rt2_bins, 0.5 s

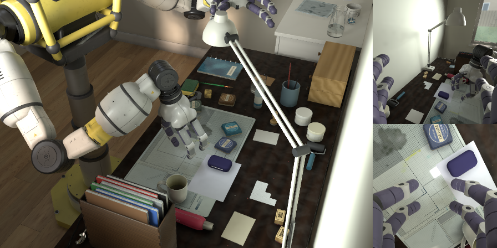R 692 -41 835, 18 17 -97, 94 -32 11, 72, tips 29 -49 235, 29 49 234, -29 49 234, -29 -49 235. L 663 349 1210, 61 -79 -7, -79 -61 3, 202, tips 29 117 235, 29 -117 234, -29 -117 234, -29 117 234. Camera 1443 -1003 1953, -48 60 -64, 79 61 -1

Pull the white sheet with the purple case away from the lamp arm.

0 181 107 123 104 145 188 164 128 128 128 128 128 128 128 128 128 128 128 128 128 128 128 128 128 128 0 128 128 128 128 128 128 128 128 128 128 128 128
